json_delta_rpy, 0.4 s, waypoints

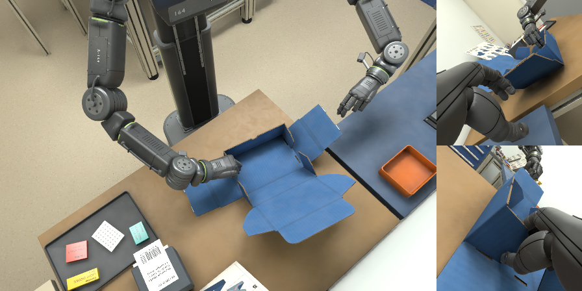R 526 -109 24, 6 34 -94, 6 94 34, 0, tips 9 36 103, 20 43 105, 5 46 106, -9 36 47, -18 35 42. L 538 281 87, 15 -44 -89, -27 85 -46, 42, tips 13 -12 104, 20 -67 105, 5 -67 106, -8 -34 55, -18 -33 50. Base. Camera 893 -281 938, -45 17 -88, 45 89 -6

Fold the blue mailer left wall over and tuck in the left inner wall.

{"right": {"position": {"x": 0.8, "y": -1.4, "z": -4.6}, "rotation": {"roll": 0.0, "pitch": 0.3, "yaw": 0.1}, "thumb": {"thumb_x": 6.5, "thumb_y": 24.8, "thumb_z": -12.9}, "index": {"index_x": -4.6, "index_y": -17.8, "index_z": -10.0}, "middle": {"middle_x": -1.4, "middle_y": -17.5, "middle_z": -10.2}, "ring": {"ring_x": -0.3, "ring_y": -0.9, "ring_z": -0.5}, "little": {"little_x": 0.3, "little_y": 0.0, "little_z": 0.1}}, "left": {"position": {"x": 6.9, "y": -8.2, "z": 70.7}, "rotation": {"roll": -0.5, "pitch": 0.3, "yaw": 0.0}, "thumb": {"thumb_x": 0.1, "thumb_y": -0.1, "thumb_z": 0.0}, "index": {"index_x": 0.0, "index_y": 0.2, "index_z": 0.0}, "middle": {"middle_x": 0.0, "middle_y": -0.1, "middle_z": 0.0}, "ring": {"ring_x": -0.1, "ring_y": -0.3, "ring_z": 0.1}, "little": {"little_x": 0.5, "little_y": 0.2, "little_z": -0.6}}, "base": {"forward": 0.0, "left": 0.1, "turn_left": 0.0}}
